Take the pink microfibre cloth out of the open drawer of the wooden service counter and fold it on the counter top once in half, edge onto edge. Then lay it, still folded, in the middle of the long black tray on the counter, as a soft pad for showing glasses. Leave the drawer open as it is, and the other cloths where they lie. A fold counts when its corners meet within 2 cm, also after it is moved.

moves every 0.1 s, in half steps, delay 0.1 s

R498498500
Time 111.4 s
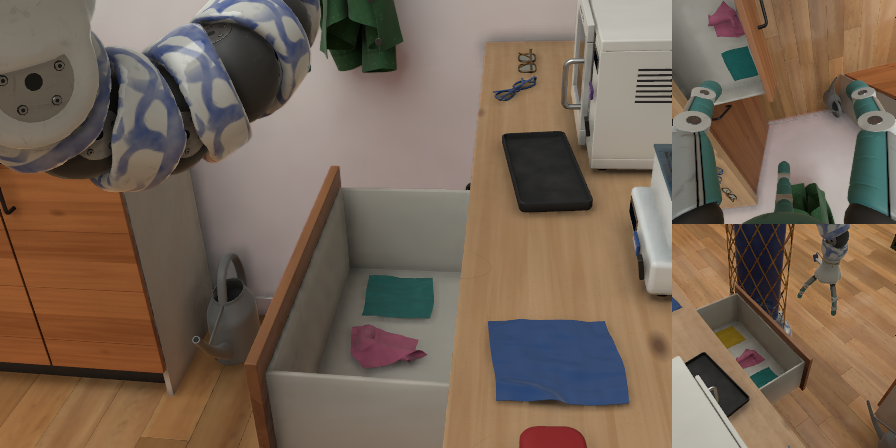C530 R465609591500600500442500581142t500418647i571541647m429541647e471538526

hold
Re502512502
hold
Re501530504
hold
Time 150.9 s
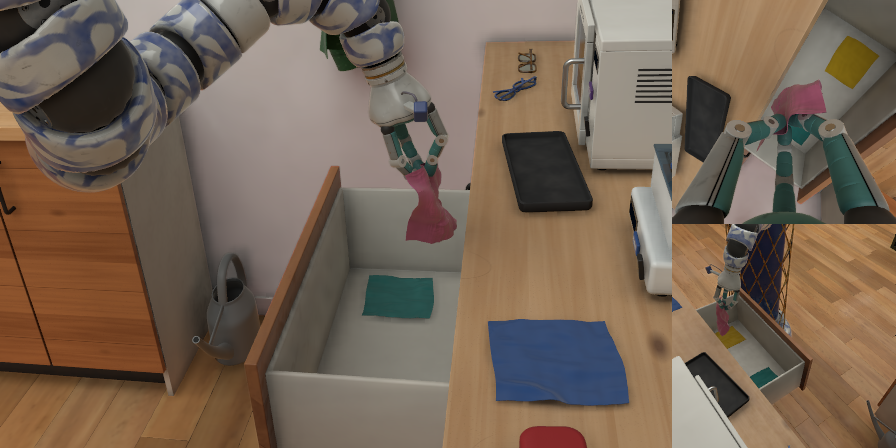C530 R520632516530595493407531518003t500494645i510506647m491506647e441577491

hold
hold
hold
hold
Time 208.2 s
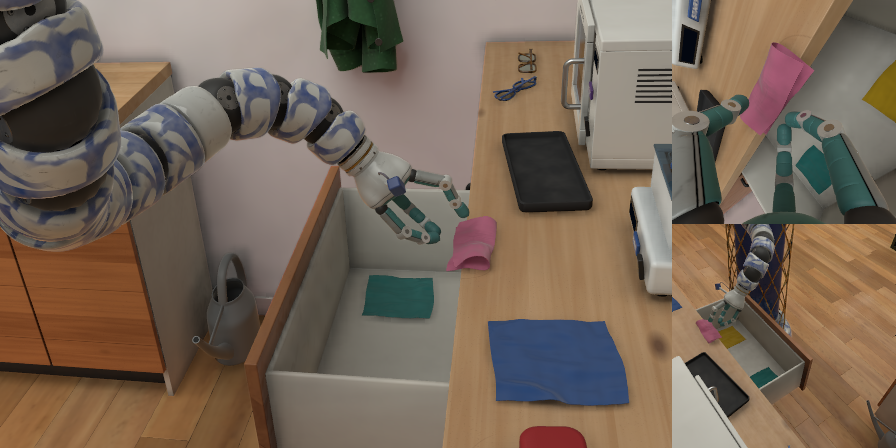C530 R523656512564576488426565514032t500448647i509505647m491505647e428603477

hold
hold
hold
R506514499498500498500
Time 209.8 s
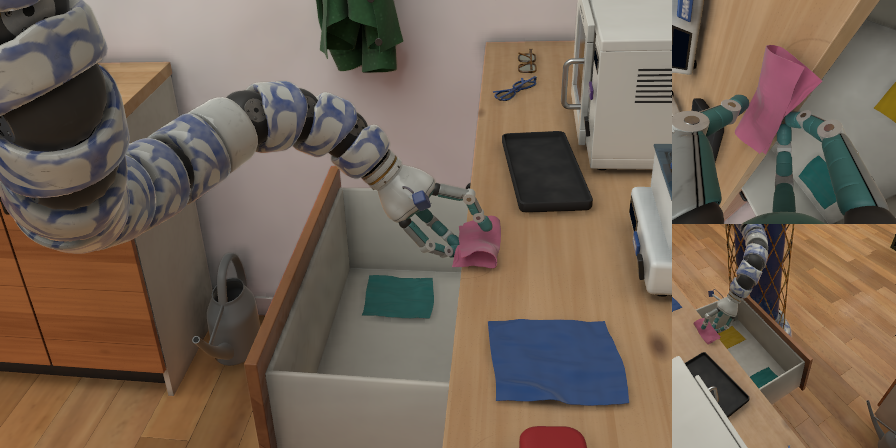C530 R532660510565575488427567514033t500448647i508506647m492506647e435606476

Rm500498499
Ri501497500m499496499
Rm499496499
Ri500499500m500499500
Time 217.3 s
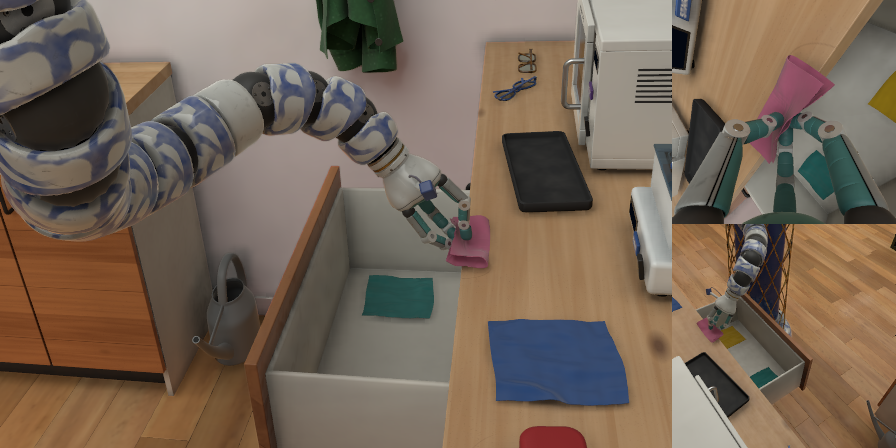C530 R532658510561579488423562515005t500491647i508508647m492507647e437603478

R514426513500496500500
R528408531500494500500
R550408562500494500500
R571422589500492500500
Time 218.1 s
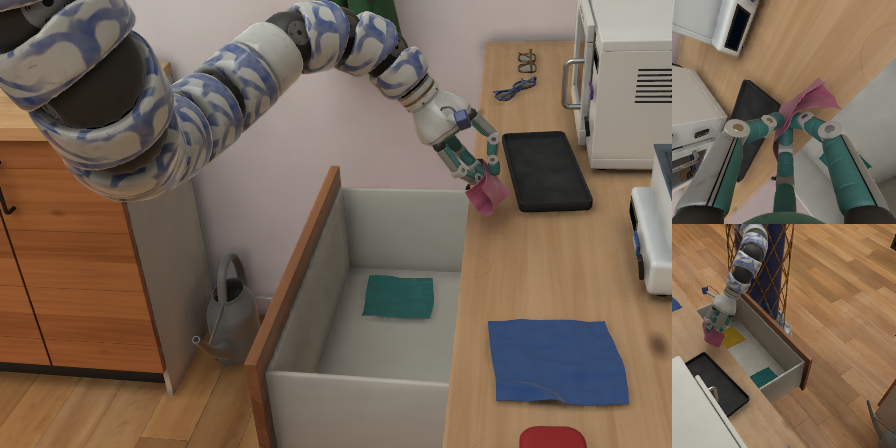C530 R549639531561579491422562510005t500491647i508508647m492507647e457590493

R578494594
R573498587502494500500
R566504582502494500500
R564506575502494500500
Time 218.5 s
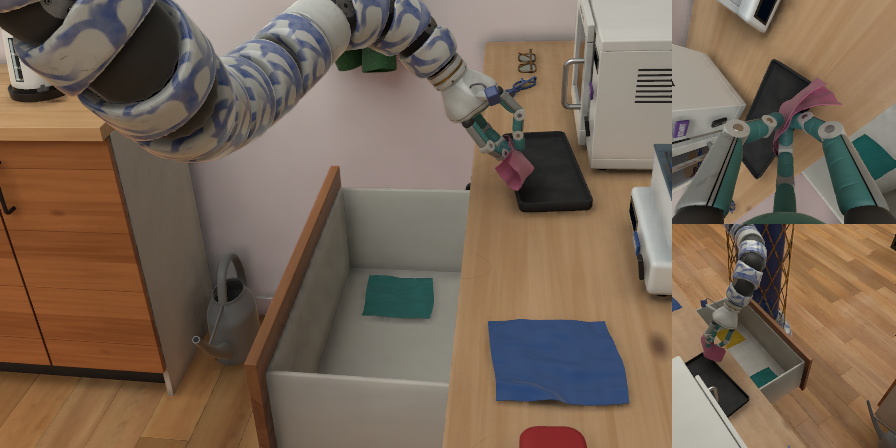C530 R560639545561579493422562508005t500491647i508508647m492507647e474583499

R559506570502494500500e597458535
R556504565e588456539
R553500567502494500500e578454547
R548502561e574440548
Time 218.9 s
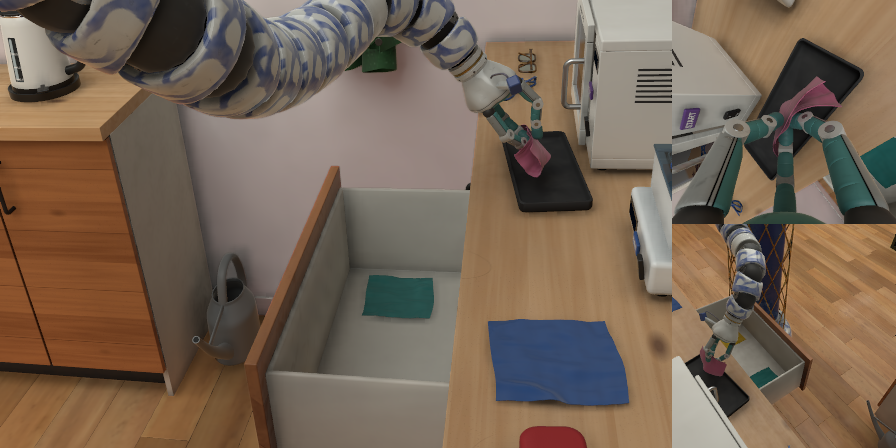C530 R569640556562578494422562506005t500491647i508508647m492507647e488576505

R544498554504496501500e568434547
R531500535e551446537
Re532466521
hold
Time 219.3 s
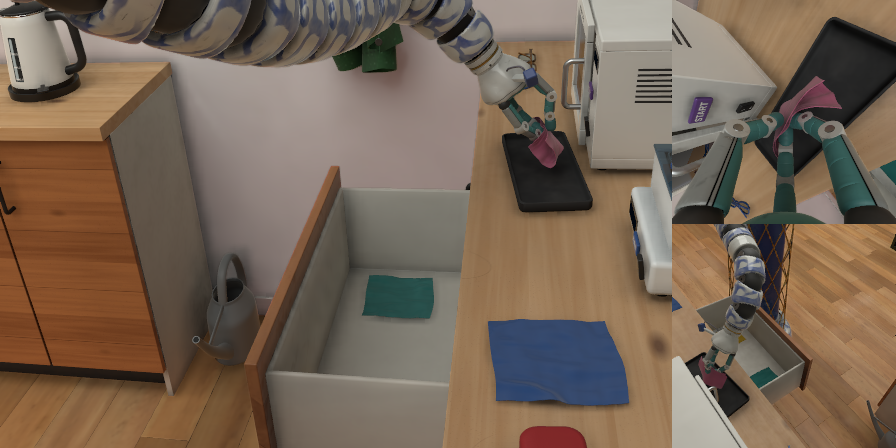C530 R575640563562579496421562505005t500491647i508508647m492507647e497568512

hold
hold
R498500500
hold
R498498500e503500505
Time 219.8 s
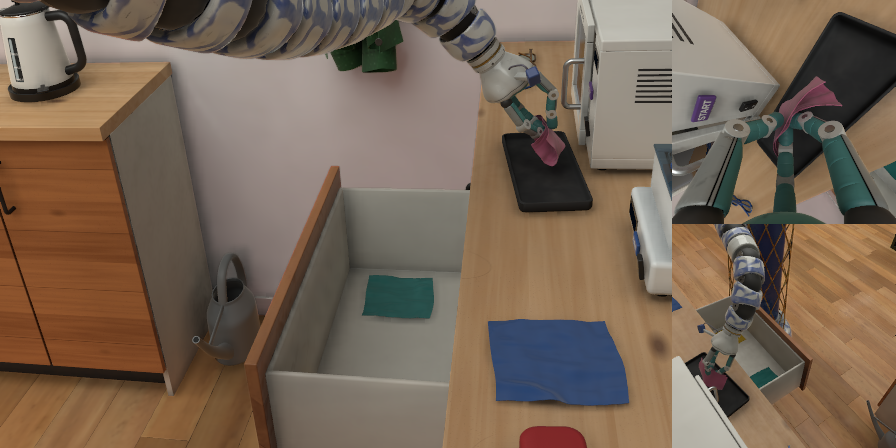C530 R576640564561579496421561505005t500491647i508508647m492507647e497567512

Re500508502
Re498520502
Re496528499
Re498530500
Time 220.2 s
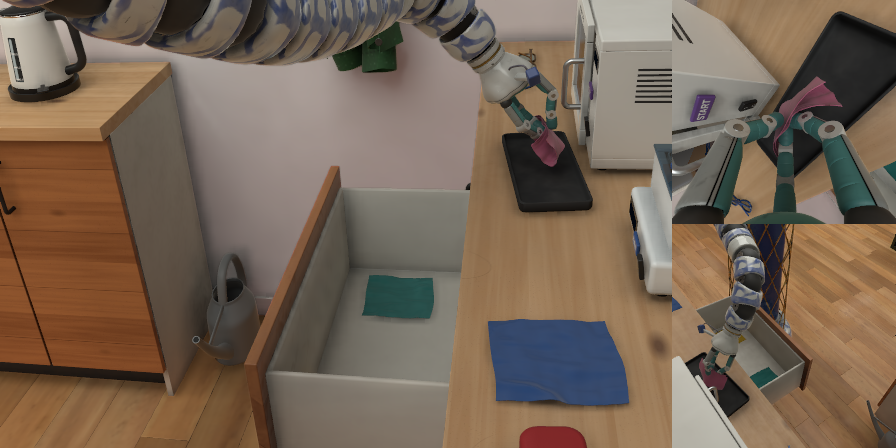C530 R575640564561579496421561505005t500491647i508508647m492507647e496570511

Re498526500
R498496500e502520502
Re503508503
hold
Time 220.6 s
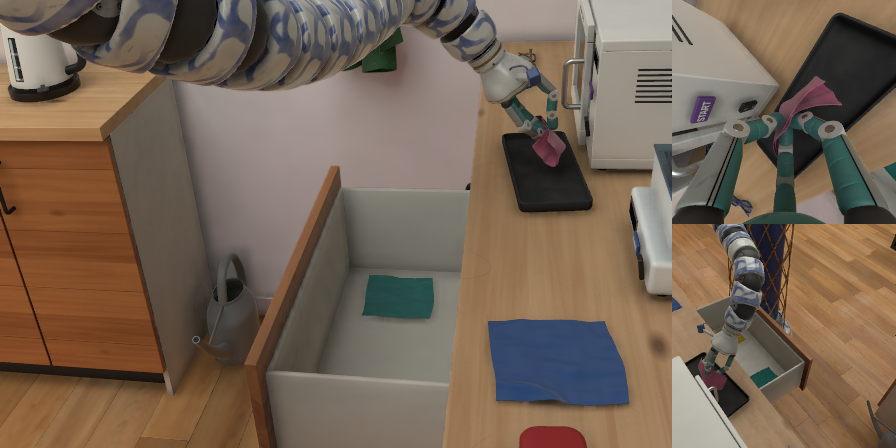C530 R576640563561579496421561505005t500491647i508508647m492507647e496574511

hold
hold
hold
R509506498498500498500
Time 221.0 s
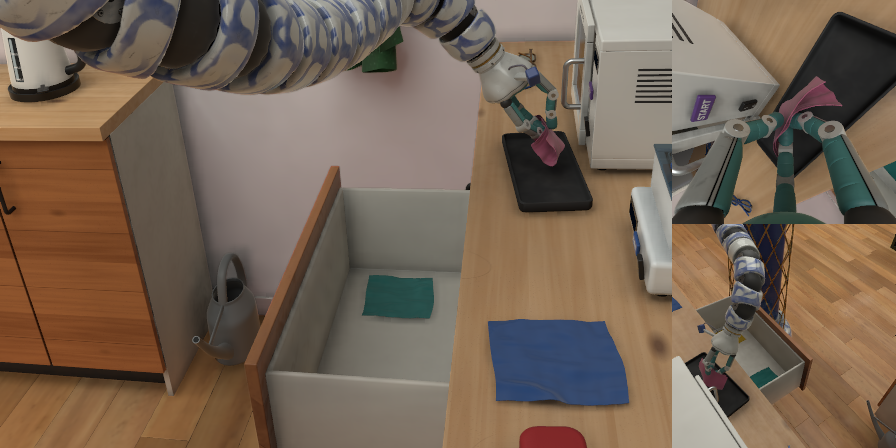C530 R575640564561579496421561505005t500491647i508508647m492507647e496574511

R517516496
R526524495499500496500
R526530495499500494500
R515534497500500490500
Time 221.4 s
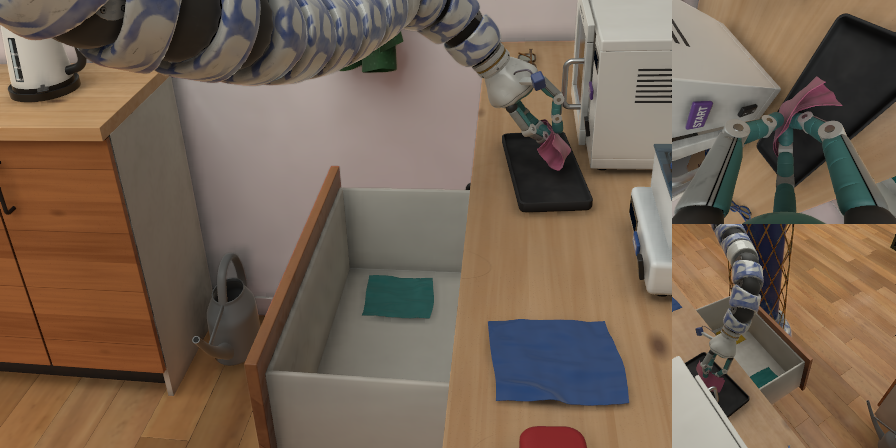C530 R579643563563578496423563505005t500491647i508508647m492507647e499573512

R501540496499500487500
R486538499
R473534502500500492500
R465532499499500494500
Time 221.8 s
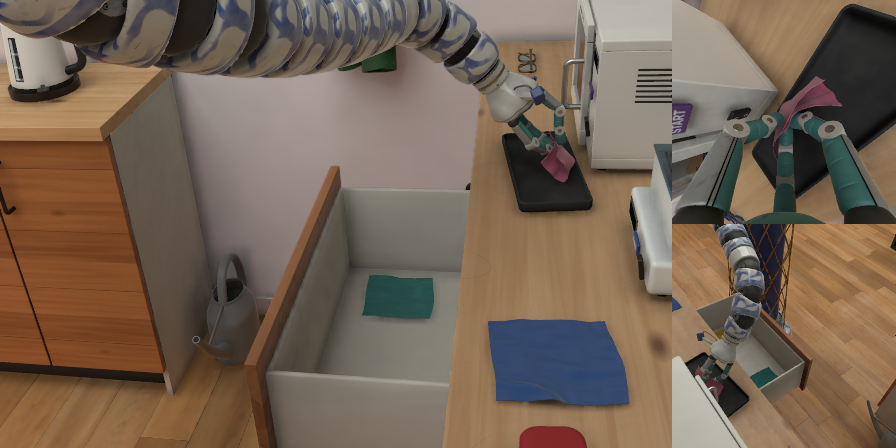C530 R579649563567574495426567505005t500491647i508508647m492507647e496576513

R461530500499500494500
R461528500
R465522503501500496500
R475514503
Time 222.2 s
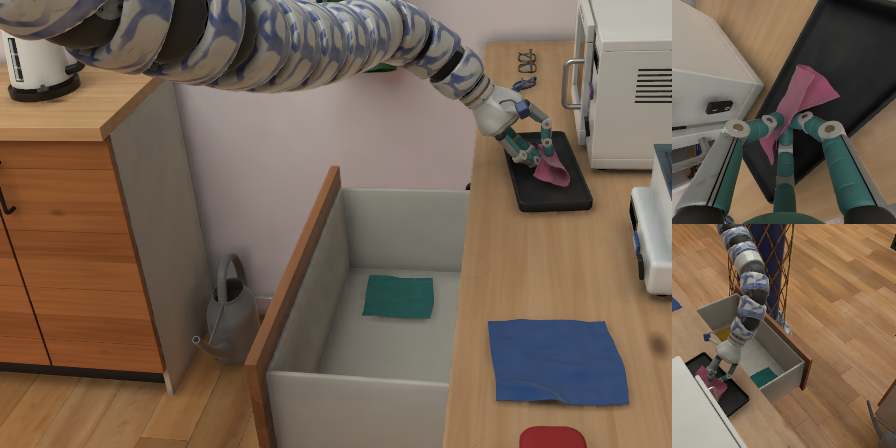C530 R573653563569573495428569505005t500491647i508508647m492507647e491582512

hold
hold
R494500499
hold
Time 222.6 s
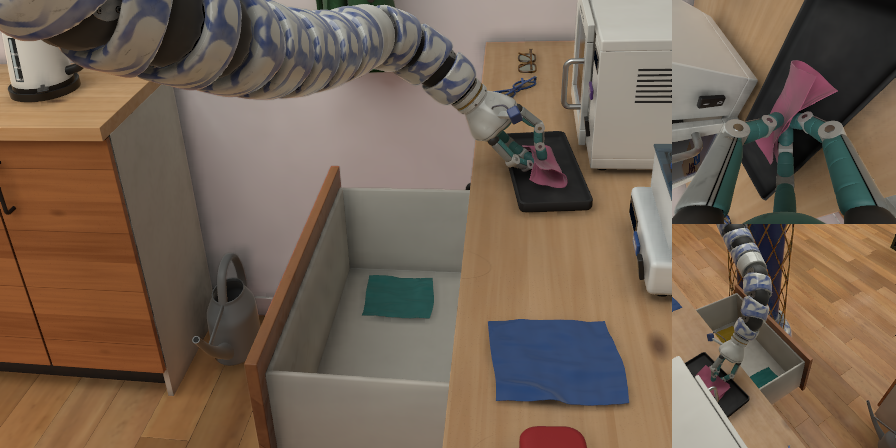C530 R572654563569572495428569505005t500491647i508508647m492507647e489583512

hold
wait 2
R502504498
R505506497500500502500
R505506497
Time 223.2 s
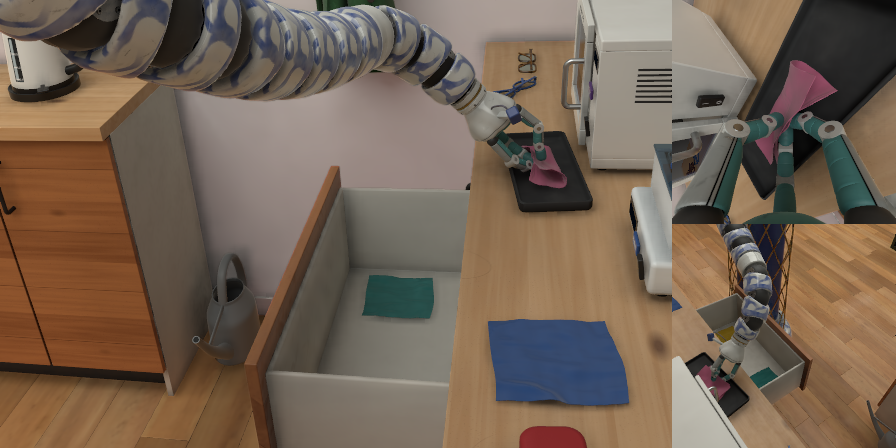C530 R572655563569572495428569505005t500491647i508508647m492507647e490583513

hold
hold
hold
hold
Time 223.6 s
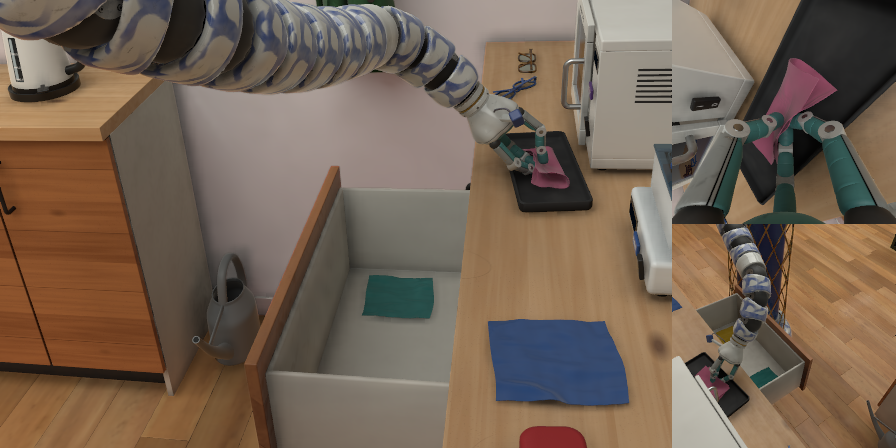C530 R573656563568573495427568505005t500491647i508508647m492507647e491582513

hold
R498496502
hold
R498496502
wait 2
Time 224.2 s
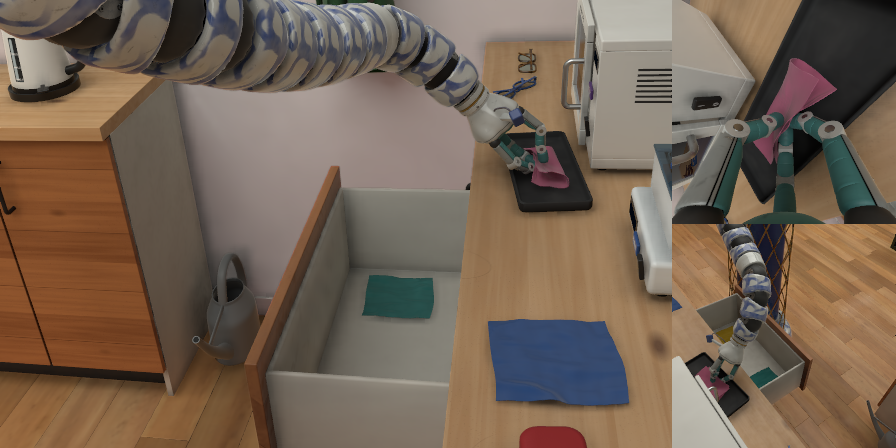C530 R573656563568573495427569505005t500491647i508508647m492507647e491581513

Rt500490500i509501499m491502500
Rt500488500i510502499m490502500
Rt500489500m491502500
Rt500497500i503501500m497501500
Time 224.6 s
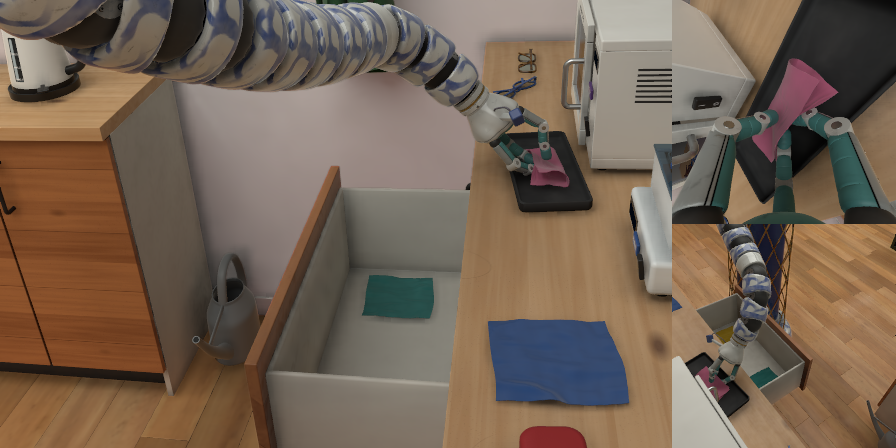C530 R572656563568573495427568505022t500481646i516509646m484509646e491581513

Rt500501500i500500501m501500500
hold
Ri499500500
Rt500501500
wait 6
R488492499501500504500t500490500i508505500m491505500
R478486499502500509500
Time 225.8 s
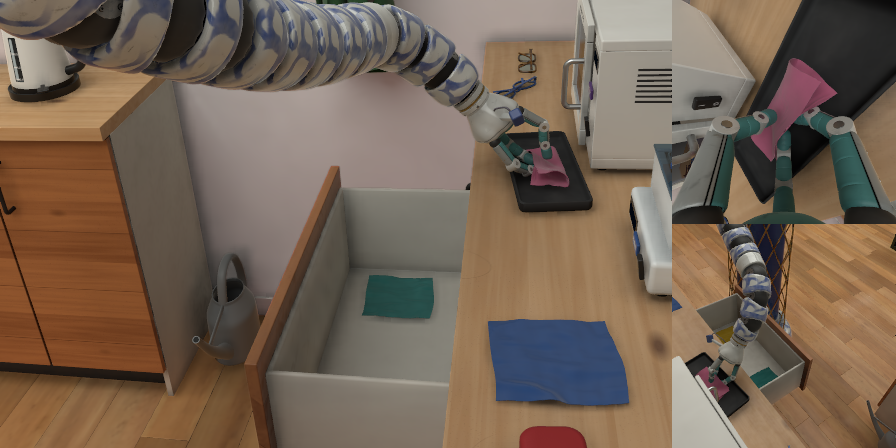C530 R572656563568573495427568505021t500482646i516509646m484509646e491582513

R467476501501500515500i507504500
R461466500502500519500
R456452503501500525500
R455434501502500529500
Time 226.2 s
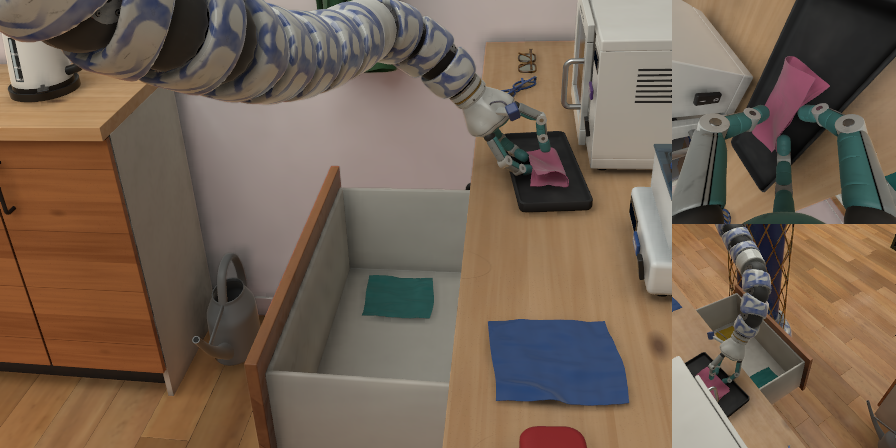C530 R568652564563578496423563505039t500472646i524514646m476514646e489581511

R453422502501500533500e509450496
R457414501503500533500
R462424504502500529500
R471438502501500523500
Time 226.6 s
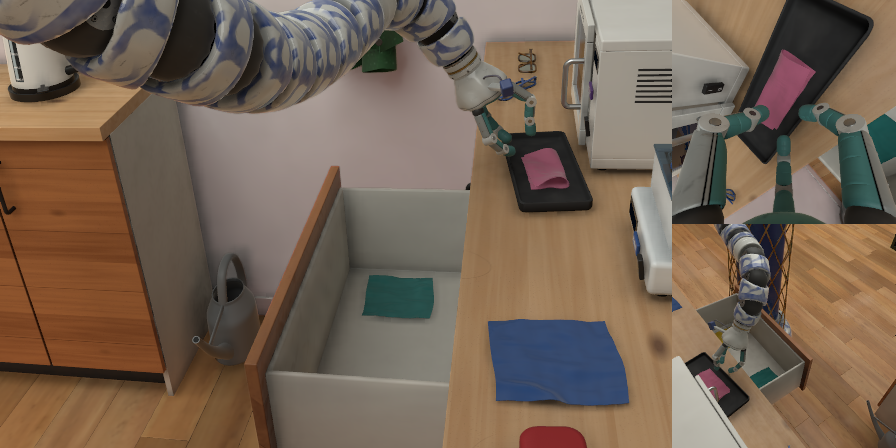C530 R561642564550587497413550506040t500472646i524514646m476514646e490575510

R481462502
hold
hold
R498496500500500502500
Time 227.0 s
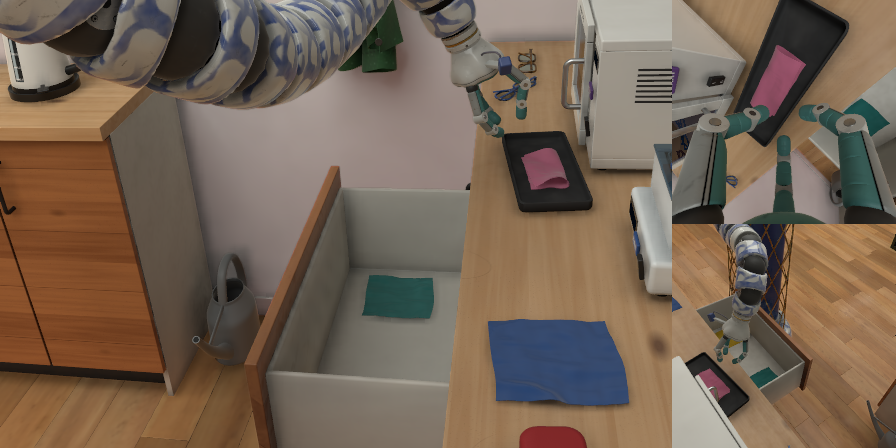C530 R558636564543590498410543506040t500472646i524514646m476514646e492571510

hold
hold
hold
hold
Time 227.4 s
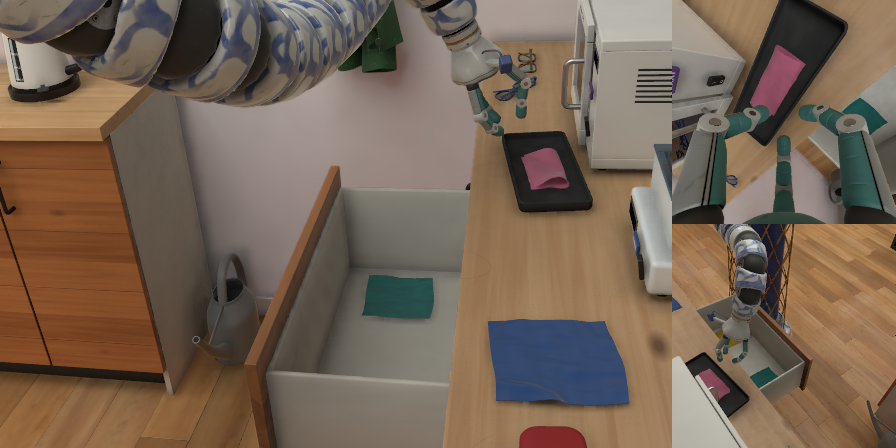C530 R558636564542591497410542506040t500472646i524514646m476514646e492571510

hold
hold
hold
hold
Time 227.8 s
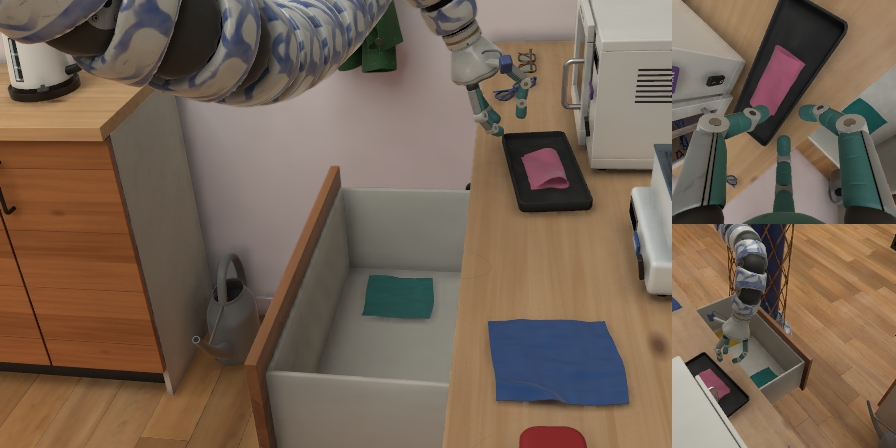C530 R558636564542591497410542506040t500472646i524514646m476514646e492571510

hold
hold
hold
hold
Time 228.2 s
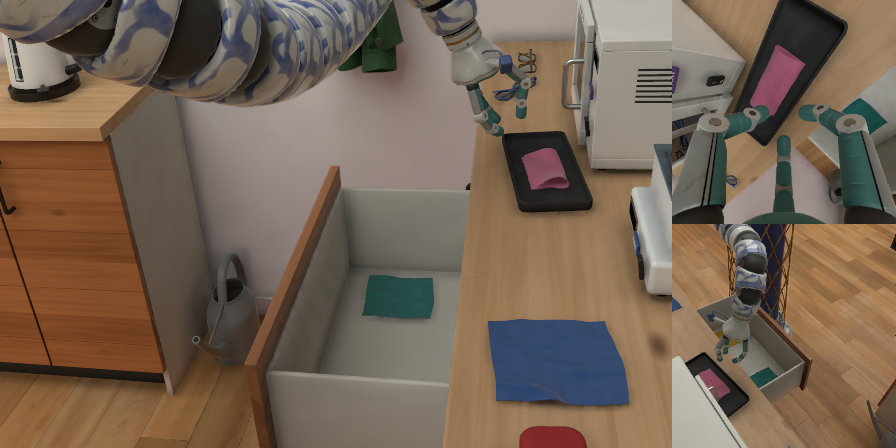C530 R558636564542591497410542506040t500472646i524514646m476514646e492571510

done
